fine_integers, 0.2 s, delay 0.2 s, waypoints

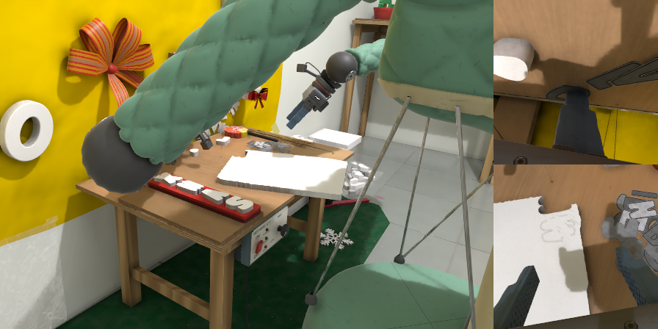R 517 -220 522, 52 33 -79, 53 -85 -1, 79. L 792 9 416, 61 -9 -79, 14 99 0, 0. Camera -75 787 827, 56 -75 -36, -79 -61 5
51692,-21968,52232,-27011,-7691,-9240,7897,79238,894,41640,1741,24744,-619,0

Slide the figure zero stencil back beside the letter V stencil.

51698,-21977,52232,-27030,-7664,-9206,7898,79295,2461,41440,2808,24653,-988,0
